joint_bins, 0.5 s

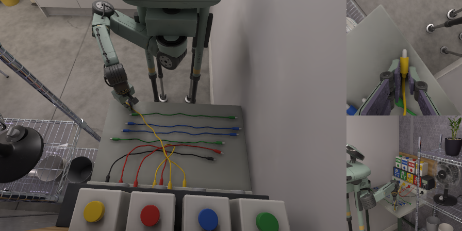R joints 118 104 -75 142 109 -91 153, 424 -207 19, -3 -5 -100, -80 60 0, 12. Torso joints 572. Base. Camera 865 54 802, -45 -4 -89, -6 100 -2

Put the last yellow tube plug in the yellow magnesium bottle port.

129 131 147 122 144 118 116 1 128 128 128 128
